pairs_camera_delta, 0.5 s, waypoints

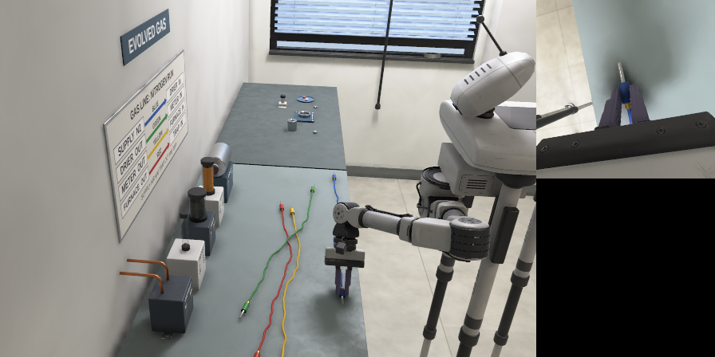R 214 324 1448, -6 100 0, -100 -6 6, 14. Base. Camera 1812, 2 -89 -46

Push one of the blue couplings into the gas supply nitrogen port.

position x=-18 y=-27 z=-20 rotation rx=+0.1 ry=+6.2 rz=+3.5 grip=-14 | base forward=+0 left=+0 turn_left=+0.0
